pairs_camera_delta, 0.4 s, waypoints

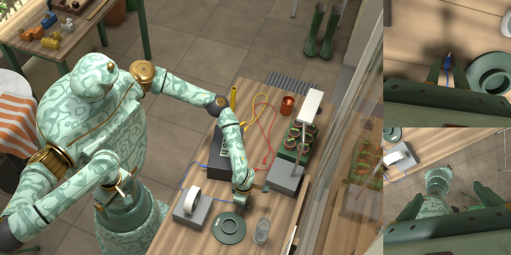R -229 231 1217, 2 60 80, -57 66 -49, 110. L 217 311 1615, 12 63 77, -43 73 -53, 27. Base. Camera 1511, -2 -60 -80

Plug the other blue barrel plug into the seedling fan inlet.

R: position x=+0 y=+0 z=+0 | L: position x=+0 y=+8 z=+11 rotation rx=-0.1 ry=-0.1 rz=-0.2 | base forward=+0 left=+0 turn_left=+0.0
